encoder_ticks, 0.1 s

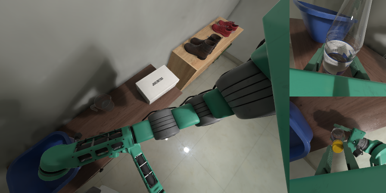R joints -38 14 55 29 138 122 -149, 462 119 212, 0 0 -100, -59 -81 0, 30. L joints -36 0 -20 90 71 64 89, 486 128 83, 93 34 -17, 34 -94 0, 60. Torso joints 480. Base. Camera 218 -53 827, 12 -34 -93, -95 -33 0
1621,2211,2675,2380,3616,3441,358,30,1641,2046,1825,3077,2859,2773,3064,60,480,0,0,2048

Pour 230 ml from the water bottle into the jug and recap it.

1621,2211,2670,2382,3620,3435,362,22,1642,2046,1825,3077,2859,2773,3064,56,480,0,0,2048
